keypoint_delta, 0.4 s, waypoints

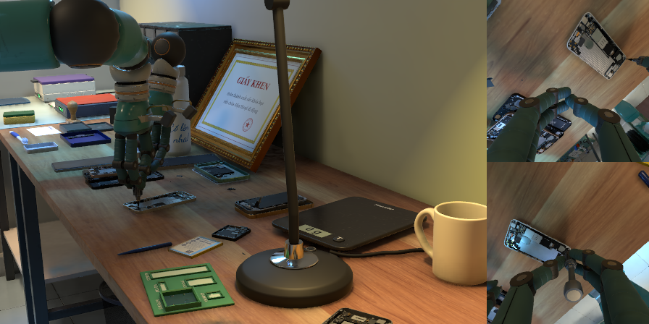R -199 326 1172, 0 100 0, -36 0 -93, 4, tips 0 -11 145, 12 10 146, -12 11 145. L -202 335 1324, -20 95 -24, -33 -29 -90, 0, tips 0 4 144, 12 -3 146, -12 -4 146. Base. Camera 391, -1 25 97, 100 2 0

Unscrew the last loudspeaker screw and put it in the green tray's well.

R499502500499500496502500504t500520489i500483492m500483492 L501501500t500499500i500501500m500500500 B501500500
